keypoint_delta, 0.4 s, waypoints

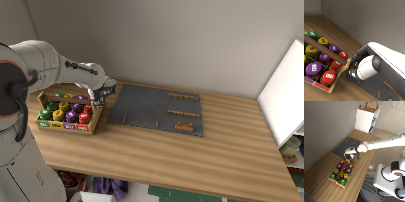R -212 605 642, -4 100 3, 4 -3 100, 15, tips 22 47 176, 34 84 178, 9 83 177, -14 61 79, -31 59 72. Base. Camera 743, 5 67 74, 100 -7 0

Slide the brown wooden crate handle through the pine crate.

R500500500499501487500500512t500493500i500508500m500509500r500499502l500499502 B500500500
